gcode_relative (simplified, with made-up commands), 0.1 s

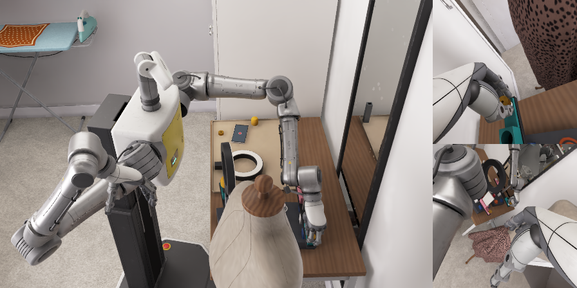R 129 -427 570, -3 -23 -97, 76 63 -17, 104, tips 9 -10 133, 25 112 135, 7 113 135, -11 113 131. L 652 -118 155, -3 0 -100, -41 91 1, 19, tips 16 -34 134, 25 -65 135, 7 -74 135, -11 -45 61. Base. Camera 588 -1190 1515, -19 73 -65, 98 22 -4

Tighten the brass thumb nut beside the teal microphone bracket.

T2 G91 G1 X2.0 Y0.0 Z0.2 A-0.3 B-0.1 C0.5 S4.4
T2 M100 (thumb) 0.0 5.1 2.1
T2 M100 (index) 0.0 -1.0 1.0
T2 M100 (middle) 0.0 -2.0 1.2
